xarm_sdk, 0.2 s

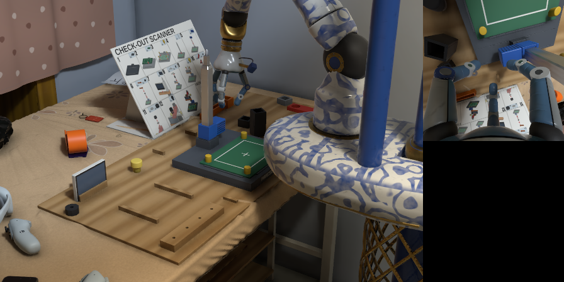R 479 -160 139, 1 18 -98, 70 70 13, 54, tips 0 -35 146, 31 18 147, -30 17 147. Base. Camera -429 1369 829, 48 -77 -42, -85 -53 -1
arm.set_servo_cartesian([478.6, -160.5, 139.3, 172.2, -6.5, 135.8])
arm.set_gripper_position(322)
arm.move_thumb(0.0, -34.6, 146.4)
arm.move_index(30.5, 17.5, 146.7)
arm.move_middle(-30.3, 17.2, 146.8)
base.move(0.0, 0.0, 0.0)

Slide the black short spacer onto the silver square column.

arm.set_servo_cartesian([479.9, -181.9, 137.3, 176.5, -7.4, 111.3])
arm.move_thumb(0.0, -34.5, 146.4)
arm.move_index(30.5, 17.5, 146.8)
arm.move_middle(-30.2, 17.0, 146.9)
base.move(0.3, 0.0, 0.0)
